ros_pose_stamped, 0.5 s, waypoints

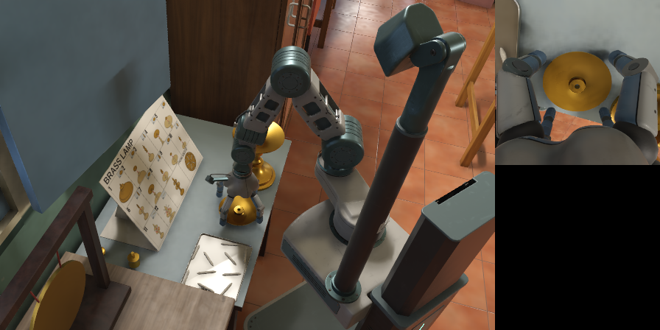R 390 162 32, 0 -1 -100, 32 -95 0, 143, tips 0 -81 158, 81 0 158, 0 81 158, -82 0 158. Base. Camera -376 748 1217, 55 -43 -72, -56 -83 7
pose: {position: {x: 0.3900, y: 0.1623, z: 0.0324}, orientation: {x: 0.986, y: 0.164, z: -0.001, w: 0.002}}
gripper: {position: 0.1433}
thumb: {thumb_x: 0.0000, thumb_y: -0.0811, thumb_z: 0.1576}
index: {index_x: 0.0811, index_y: 0.0000, index_z: 0.1580}
middle: {middle_x: 0.0000, middle_y: 0.0812, middle_z: 0.1578}
ring: {ring_x: -0.0816, ring_y: 0.0000, ring_z: 0.1576}
base: {forward: 0.0000, left: 0.0000, turn_left: 0.000}

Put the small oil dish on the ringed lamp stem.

pose: {position: {x: 0.3901, y: 0.1625, z: 0.0209}, orientation: {x: 0.987, y: 0.164, z: 0.001, w: 0.002}}
gripper: {position: 0.1370}
thumb: {thumb_x: 0.0000, thumb_y: -0.0760, thumb_z: 0.1576}
index: {index_x: 0.0771, index_y: 0.0000, index_z: 0.1580}
middle: {middle_x: 0.0000, middle_y: 0.0772, middle_z: 0.1578}
ring: {ring_x: -0.0766, ring_y: 0.0000, ring_z: 0.1576}
